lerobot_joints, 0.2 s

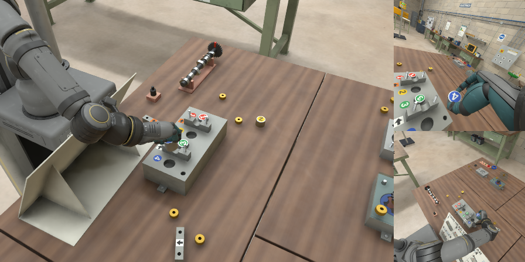R joints 54 29 35 102 50 50 -81, 514 -27 1040, -1 44 -90, 84 48 23, 15, tips 14 20 105, 13 58 105, 6 38 53. Torso joints 593. Base. Camera 836 -501 1635, -33 63 -70, 88 47 0
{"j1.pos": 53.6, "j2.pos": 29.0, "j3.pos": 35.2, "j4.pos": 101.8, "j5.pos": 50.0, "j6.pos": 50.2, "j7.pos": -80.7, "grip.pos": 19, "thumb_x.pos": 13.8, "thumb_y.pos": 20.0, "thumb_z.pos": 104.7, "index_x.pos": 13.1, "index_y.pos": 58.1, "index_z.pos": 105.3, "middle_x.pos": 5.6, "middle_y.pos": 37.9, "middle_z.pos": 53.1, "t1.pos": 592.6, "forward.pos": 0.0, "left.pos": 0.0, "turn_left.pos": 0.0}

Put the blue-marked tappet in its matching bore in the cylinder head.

{"j1.pos": 46.1, "j2.pos": 37.8, "j3.pos": 30.7, "j4.pos": 95.2, "j5.pos": 39.6, "j6.pos": 55.4, "j7.pos": -74.0, "grip.pos": 0, "thumb_x.pos": 14.9, "thumb_y.pos": 28.4, "thumb_z.pos": 102.3, "index_x.pos": 14.0, "index_y.pos": 50.1, "index_z.pos": 103.7, "middle_x.pos": 5.6, "middle_y.pos": 37.9, "middle_z.pos": 53.0, "t1.pos": 592.6, "forward.pos": 0.1, "left.pos": -0.2, "turn_left.pos": 0.0}
